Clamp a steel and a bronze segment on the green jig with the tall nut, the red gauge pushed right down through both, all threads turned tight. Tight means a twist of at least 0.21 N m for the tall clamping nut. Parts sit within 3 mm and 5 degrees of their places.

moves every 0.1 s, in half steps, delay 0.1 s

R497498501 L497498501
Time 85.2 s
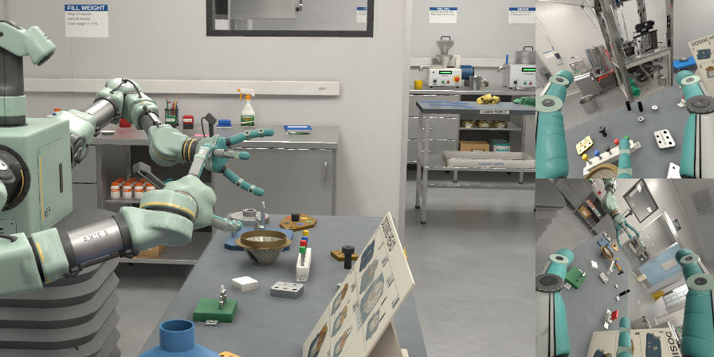C511 R470573595513507599592463490142t500418647i571541647m429541647e396583517 L494578721592507462465473410142t500582647i571459647m429459647e402550798

R497492501 L497492501
R497480501e503484502 L497478501e503480499
R497460501e503464502 L497460501e503462499
R497444501e503448502 L497442501e503446499
R497436501e504444500 L496436502e501438498
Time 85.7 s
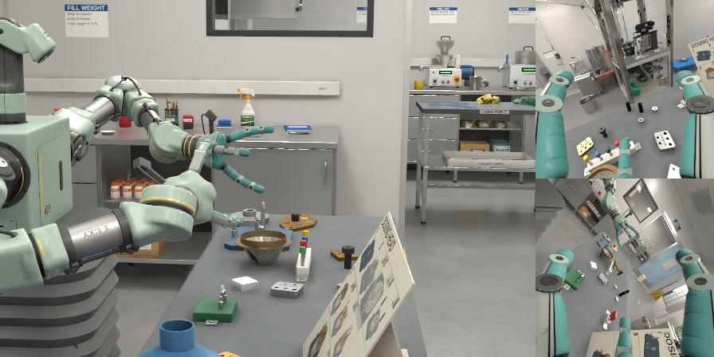C511 R470570595513507599592463490142t500418647i571541647m429541647e396580517 L494575721592507462465473410142t500582647i571459647m429459647e402547798

R497436501e506446501 L496434502e499438497
R497442501e506450501 L496442502e501442498
R497450501e503452502 L497450501e505450499
R497462501e502456501 L497464501e509460501
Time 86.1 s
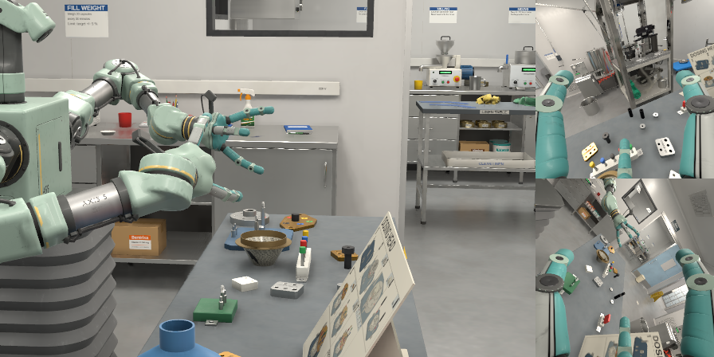C511 R470559595513507599592463491142t500418647i571541647m429541647e396570517 L494564721592507462465473410142t500582647i571459647m429459647e402536798

Le506476501
hold
hold
hold
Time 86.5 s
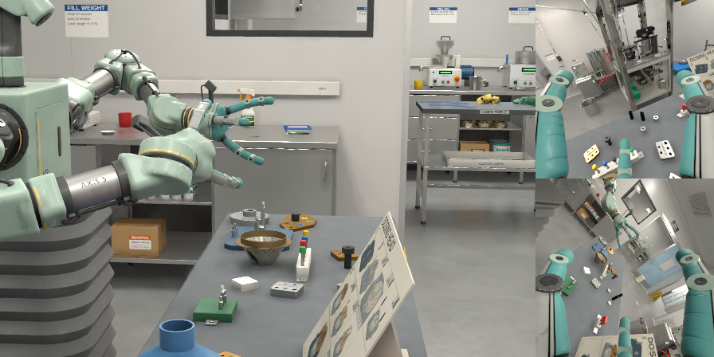C511 R470554596513507599592463490142t500418647i571541647m429541647e396564517 L494560721592507462465473410142t500582647i571459647m429459647e402531798

hold
L497494501
B501501500
B509504498
